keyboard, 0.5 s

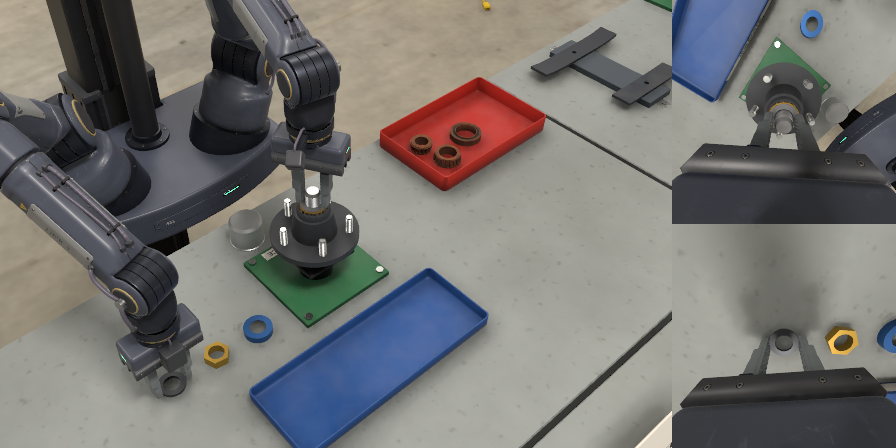R -256 977 654, 0 100 0, 76 0 65, 41. L -43 819 888, 0 100 0, -95 0 30, 30. Base. Camera 994, -1 70 71, 100 1 0

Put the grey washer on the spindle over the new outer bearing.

R> d1 r101 x10 L> d23 r71 w38 k8 j2 z28
